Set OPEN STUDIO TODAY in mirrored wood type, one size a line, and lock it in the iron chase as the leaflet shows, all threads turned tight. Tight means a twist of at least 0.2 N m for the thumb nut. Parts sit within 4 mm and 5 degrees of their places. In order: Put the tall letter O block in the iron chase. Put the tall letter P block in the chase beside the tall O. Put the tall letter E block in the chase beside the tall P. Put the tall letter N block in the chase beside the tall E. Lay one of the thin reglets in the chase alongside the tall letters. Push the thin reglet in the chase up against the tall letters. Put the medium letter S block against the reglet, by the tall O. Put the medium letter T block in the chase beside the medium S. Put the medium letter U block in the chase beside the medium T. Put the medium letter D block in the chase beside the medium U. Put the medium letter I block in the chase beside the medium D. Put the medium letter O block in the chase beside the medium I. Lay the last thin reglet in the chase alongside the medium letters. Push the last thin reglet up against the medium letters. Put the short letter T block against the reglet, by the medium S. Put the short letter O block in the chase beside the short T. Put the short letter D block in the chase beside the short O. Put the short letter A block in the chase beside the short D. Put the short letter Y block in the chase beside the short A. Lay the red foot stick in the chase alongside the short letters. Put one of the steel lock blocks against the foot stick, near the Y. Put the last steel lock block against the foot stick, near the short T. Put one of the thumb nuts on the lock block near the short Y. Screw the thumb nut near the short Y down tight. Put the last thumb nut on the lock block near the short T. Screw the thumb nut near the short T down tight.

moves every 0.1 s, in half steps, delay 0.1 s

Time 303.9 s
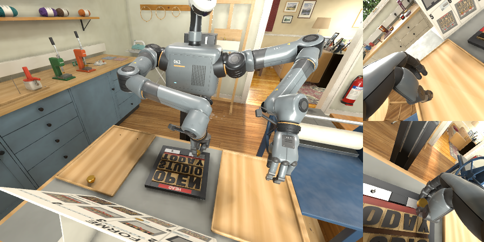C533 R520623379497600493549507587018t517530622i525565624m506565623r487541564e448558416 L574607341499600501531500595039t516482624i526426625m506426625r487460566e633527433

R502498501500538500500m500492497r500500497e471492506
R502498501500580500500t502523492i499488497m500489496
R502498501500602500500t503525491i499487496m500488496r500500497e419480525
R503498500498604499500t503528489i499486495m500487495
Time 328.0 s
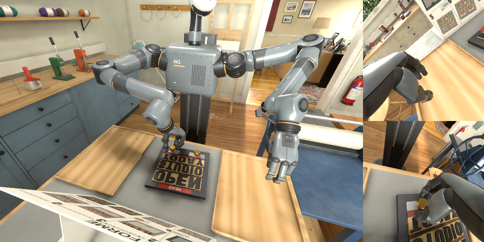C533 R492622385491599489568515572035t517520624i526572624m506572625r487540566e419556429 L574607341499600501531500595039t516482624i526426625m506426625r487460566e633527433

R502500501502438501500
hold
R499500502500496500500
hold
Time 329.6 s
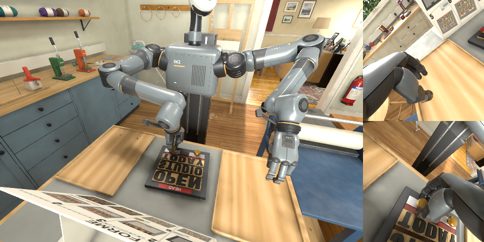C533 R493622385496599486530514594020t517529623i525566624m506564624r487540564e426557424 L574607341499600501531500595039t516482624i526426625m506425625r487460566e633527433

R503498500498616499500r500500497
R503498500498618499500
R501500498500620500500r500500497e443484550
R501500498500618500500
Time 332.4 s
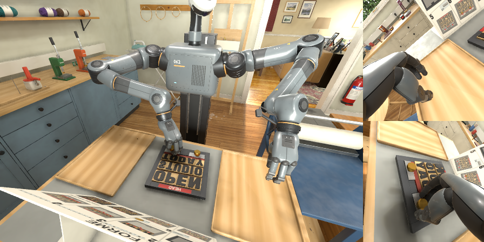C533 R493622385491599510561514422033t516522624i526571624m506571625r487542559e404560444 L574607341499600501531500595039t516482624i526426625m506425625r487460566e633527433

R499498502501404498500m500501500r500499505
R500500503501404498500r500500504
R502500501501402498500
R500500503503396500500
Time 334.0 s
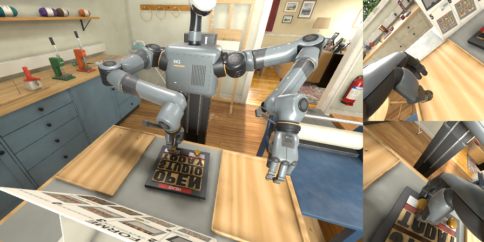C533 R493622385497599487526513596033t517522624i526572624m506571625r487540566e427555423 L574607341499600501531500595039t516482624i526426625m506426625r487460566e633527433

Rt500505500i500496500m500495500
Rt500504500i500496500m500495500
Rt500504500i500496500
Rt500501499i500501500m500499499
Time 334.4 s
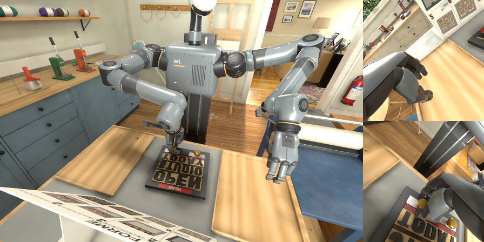C533 R493622385497599487526513596023t517527624i525566624m506566625r487540566e427555423 L574607341499600501531500595039t516482624i526426625m506426625r487460566e633527433

Rt500505498i500499499m500497498r500500499
Rt501510497i500497499m500495498r500500497
hold
R502498501500506500500r500500497
R502500501500544500500m500494498r500500497
R502500501500590500500r500500497
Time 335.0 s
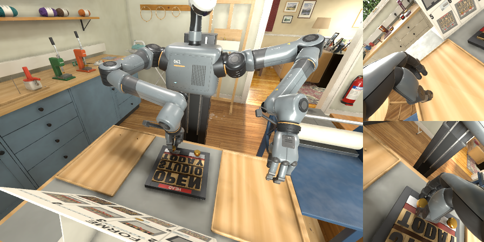C533 R493622385496599487528513595020t517528623i525565624m506565625r487540563e427555423 L574607341499600501531500595039t516482624i526426625m506425625r487460566e633527433

R502498501498614499500m500496498r500500497e439496542
R502500501498618499500t501510498i500497500m500495499r500500497
R502500501498618499500t501511497i500496499m500494498e440478551
R501500498500614500500t501513497i500495499r500501498
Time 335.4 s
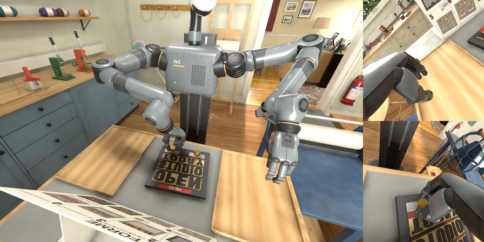C533 R493622385488599493586513550020t517529623i525565624m506565624r487540559e415555431 L574607341499600501531500595039t516482624i526426625m506426625r487460566e633527433

R501500498500608500500
R501500498498600499500r500501499
R500498500498596499500r500501499e474506533 Le500498500
R501500498498596499500
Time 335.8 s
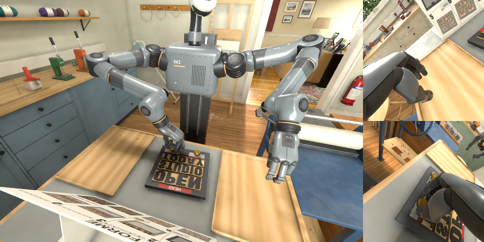C533 R493622385487599504595513473019t517529623i525565624m506565624r487541557e406550440 L574607341499600501531500595039t516482624i526426625m506425625r487460566e633527433

R501500498500596500500
R500500500499604502500
R500500497499614502500
R500500497499618502500
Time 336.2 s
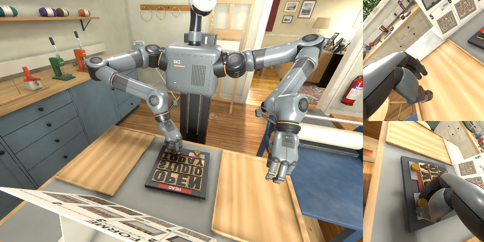C533 R493623385493599512553513416019t517529623i525565624m506565624r487542557e404557444 L574607341499600501531500595039t516482624i526426625m506425625r487460566e633527433

R498500499499620502500e545544459
R497500498499620502500t502511497r500501500
R497500498500618503500e566544451
R498498499500580503500
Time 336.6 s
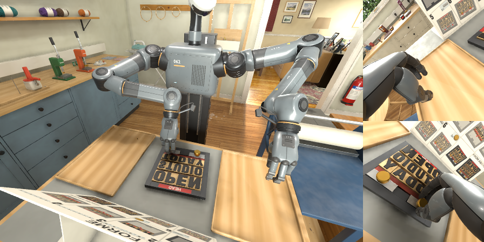C533 R493623385506599512469513406019t516529623i525565624m506565624r487542557e413567437 L574607341499600501531500595039t516482624i526426625m506426625r487460566e633527433

R498498499500534503500
hold
hold
R500498500t502510497i500497499m500496498
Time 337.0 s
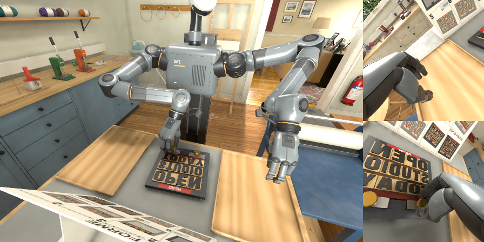C533 R493623384509599509437513423019t517529623i525564624m506564624r486543557e419572433 L574607341499600501531500595039t516482624i526426625m506425625r487460566e633527433

R500496500500492503500t501504499i500499499m500498499
R500496500499450502500t500499500i500501500m500501500
R500498500500406500500i500501500m500501500e444458536
R500498503501384498500t499499500i500502500m500502500
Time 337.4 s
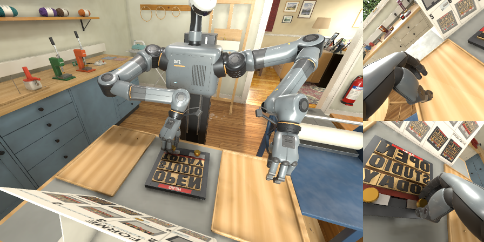C533 R493623384506599510450512414021t517527623i525565624m506565624r486543557e417570434 L575607341499600501531500595039t516482624i526426625m506426625r487460566e633527433

R500498503501380498500t499498500i500503500m500502500
R500500503500380500500t500496500i500505500m500505500e456448540
R500502503500382500500t500495500i501506501m500505500r500499504
R502500501501392498500i500504501r500499505e488438506
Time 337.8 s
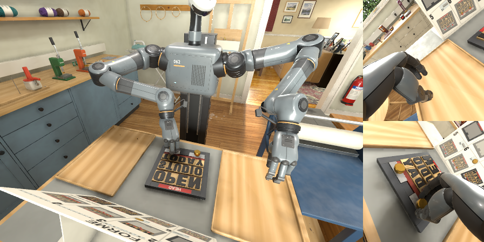C533 R493622385497599512522512403025t516526624i525568624m506567624r486543557e405560443 L574607341499600501531500595039t516482624i526426625m506425625r487460566e633527433

R500500500502402497500m500502500r500499505
R500498500501406498500r500499505
R499500502501408498500r500499505
R500500503501408498500
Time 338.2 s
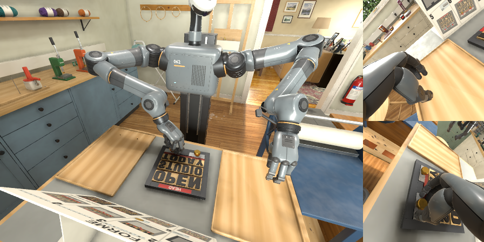C533 R493622385489599505588512455035t516521624i526573625m506572624r487541563e405548442 L574607341499600501531500595039t516482624i526426625m506425625r487460566e633527433

R500500503501402498500
R500500503503392500500
R500498503503384500500
R500498503503380500500e561520448
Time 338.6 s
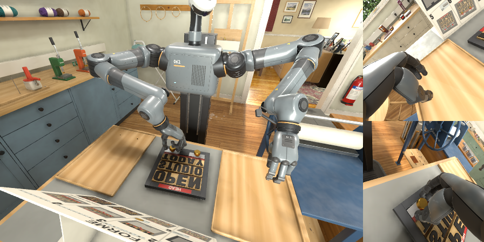C533 R492622385488599496596512525035t516521624i526572625m506572624r487541566e411551435 L574607341499600501531500595039t516482624i526426625m506426625r487460566e633527433

R500500503502380501500
R500502503502380501500e571504451
R500502503503414502500
R500500503503462502500
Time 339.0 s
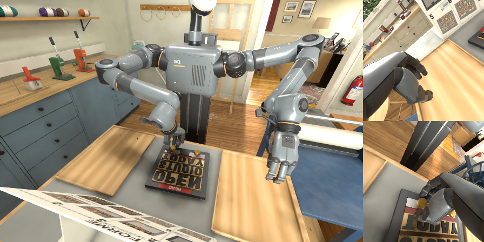C533 R493622384496599488542513590035t516521624i526572625m506572624r487541566e424554425 L574607341499600501531500595039t516482624i526426625m506425625r487460566e633527433

hold
R499500502500500500500
Rt500501500i500498500m500499500
Rt500505500i499494500m500495500
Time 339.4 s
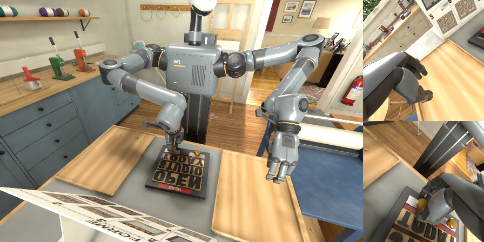C533 R493622385497599488526512596035t516521624i526572625m506572624r487541566e427554423 L574607341499600501531500595039t516482624i526426625m506425625r487460566e633527433

hold
Rt500505500i499494500m500495500
Rt500504500m500495500
Rt500504500
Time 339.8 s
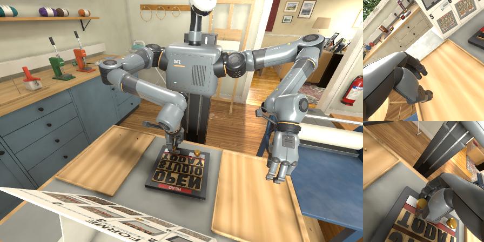C533 R493622385497599488526512596024t517526624i525566625m506567624r487541566e427554423 L574607341499600501531500595039t516482624i526426625m506425625r487460566e633527433

Rt501503499i500497499m500499499
Rt501508498i500494498m500498499r500500498
R500500500500502500500t502512497i499492498m500496498r500500497
R500500500500536500500t501513497m500495498
R502500501500582500500r500500497e454494528
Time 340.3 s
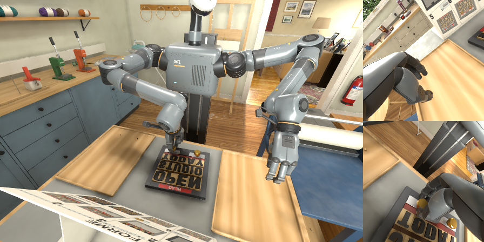C533 R493622385497599488527512596020t517528623i525565625m506564624r487541565e427554423 L574607341499600501531500595039t516482624i526426625m506425625r487460566e633527433

R502500501500610500500t501513496i499491497m500495498r500500497
R502500501500618500500t502513497i499491498m500495499
R500500500498618499500t502512497i499492498r500500497e435480554
R501500498498616499500
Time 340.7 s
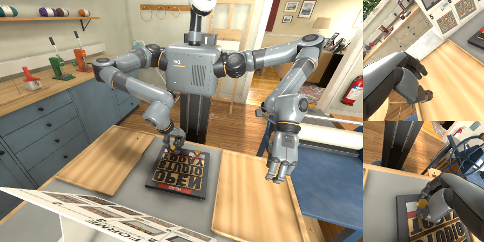C533 R493622385490599494583512554019t516528623i525564625m506564624r487541561e416553430 L574607341499600501531500595039t516482624i526426625m506425625r487460566e633527433

R501500498498608499500t503511497i499493498m500496499r500501497
R500500497498598499500t503510498
R498500499500590500500t502509498i500494498m500497499r500501498
R498500499500588500500t502508498r500501499e479516525
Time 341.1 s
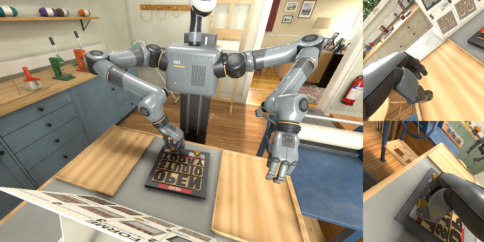C533 R493622385488599503597512477020t516528623i525564625m506564624r487541558e407547439 L574607341499600501531500595039t516482624i526426625m506425625r487460566e633527433

R500502500497590500500i500494498m500498499r500501499
R498500499497596500500
R498500499499606502500t502510498m500497499
R498500499499616502500t502511497i499493498m500495498
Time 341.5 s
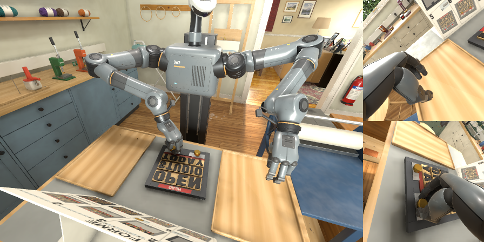C533 R493623385493599510561512422020t516528623i525564625m506565624r486543557e404553443 L574607341499600501531500595039t516482624i526426625m506426625r487460566e633527434

R498500499499620502500t502512497i499492498e540546462
R498500499499620502500
R496500499499620502500
R497500500500602503500e559540457
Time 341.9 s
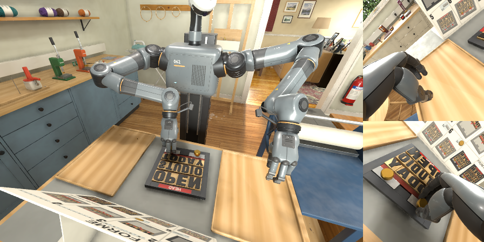C533 R493623385504599512479513403019t516528623i525564625m506564624r486543556e411563437 L574607341499600501531500595039t516482624i526426625m506425625r487460566e633527433

R497500500499556504500
hold
Rt502510498i499494498m500496499
Rt502507499i500495499m500498500
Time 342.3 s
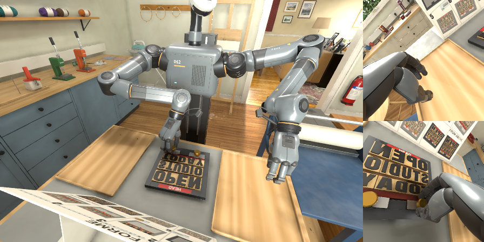C533 R493623384508599508437512423019t516528623i525564625m506564624r486543556e419569432 L575607341499600501531500595039t516482624i526426625m506426625r487460566e633527433

Rt501505499i500497499
R499498502t500501500i500499500m500500499
R500498500499482502500t499500500i500501500m500501500
R502498501499436502500t500499500i500501500m500502500
